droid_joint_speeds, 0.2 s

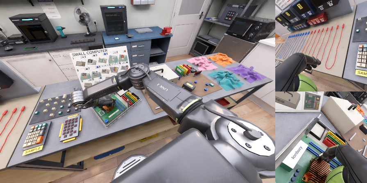R joints 84 -1 -106 75 -110 105 -30, 485 -17 42, 0 0 -100, 29 -96 0, 53, tips 16 16 125, 24 84 125, 6 84 125, -10 43 56, -22 42 51. L joints -11 67 40 129 55 -104 48, 349 470 219, 0 0 -100, -82 -57 1, 96, tips 15 12 123, 21 -106 124, 4 -106 125, -13 -107 122, -28 -104 102. Torso joints 463. Base. Head -28 48. Camera 92 -34 570, 59 -32 -74, -47 -88 0

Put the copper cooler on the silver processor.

[0.01, 0.03, -0.01, 0.01, 0.00, -0.01, -0.01, 0.41, 0.000, -0.059, 0.006, 0.002, 0.036, 0.000, 0.001, 0.036, 0.000, 0.000, 0.000, 0.000, 0.000, 0.000, 0.000, 0.00, 0.00, 0.00, 0.00, 0.00, 0.00, 0.00, 0.00, 0.000, 0.000, 0.000, 0.000, 0.000, 0.000, 0.000, 0.000, 0.000, 0.000, 0.000, 0.000, 0.000, 0.000, 0.000, 0.000, 0.000, 0.000, 0.00, 0.00, 0.00]
